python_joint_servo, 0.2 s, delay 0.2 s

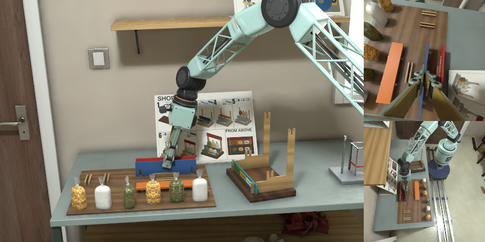R joints 70 45 85 20 40 -61, 423 -863 64, 27 -11 -96, -38 -92 0, 5. Torso joints 16. Base. Camera 1064 609 743, -41 -86 -31, -90 44 -3
arm.servo_j([1.220, 0.780, 1.489, 0.341, 0.698, -1.069])
arm.gripper.move(0.005)
torso.move(0.016)
base.move(0.000, 0.000, 0.000)

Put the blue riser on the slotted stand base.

arm.servo_j([1.222, 0.715, 1.533, 0.310, 0.693, -0.979])
arm.gripper.move(0.000)
